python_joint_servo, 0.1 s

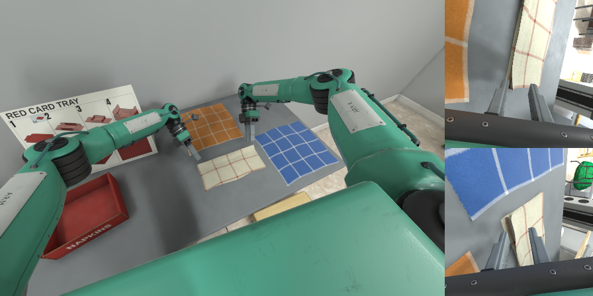R joints 81 32 -117 53 -51 101 -74, 578 -315 905, -73 19 -66, -68 -6 73, 30. L joints 73 4 -101 51 -50 87 -39, 559 -60 905, -67 -33 -66, -69 -7 73, 31. Torso joints 737. Base. Head -19 53. Camera 128 -26 1519, 57 -20 -80, -32 -95 0
right.servo_j([1.408, 0.550, -2.048, 0.928, -0.884, 1.765, -1.285])
right.gripper.move(0.030)
left.servo_j([1.272, 0.072, -1.762, 0.886, -0.869, 1.517, -0.673])
left.gripper.move(0.031)
torso.move(0.737)
base.move(0.000, 0.000, 0.000)
head.move(-0.330, 0.918)

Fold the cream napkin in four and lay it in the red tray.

right.servo_j([1.488, 0.613, -2.060, 1.043, -0.907, 1.665, -1.273])
right.gripper.move(0.045)
left.servo_j([1.340, 0.132, -1.771, 1.022, -0.924, 1.430, -0.625])
left.gripper.move(0.045)
head.move(-0.333, 0.919)
